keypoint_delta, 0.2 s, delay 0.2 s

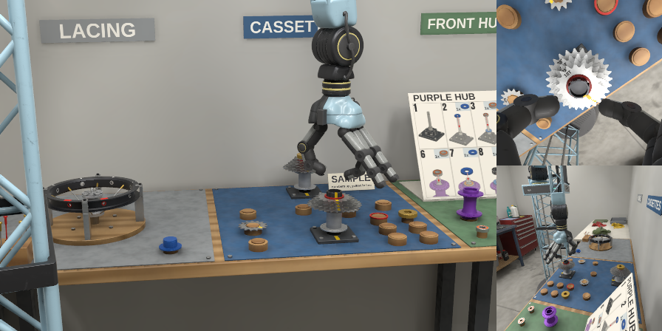R 181 348 1326, -1 100 0, 80 1 -61, 47, tips 0 -36 158, 30 121 160, 0 34 160, -30 122 159. Base. Camera 489, 0 24 97, 100 2 0

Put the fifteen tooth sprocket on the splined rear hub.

R500500500487500511514501490t500485512i500504497m500516511r500503498 B500500500
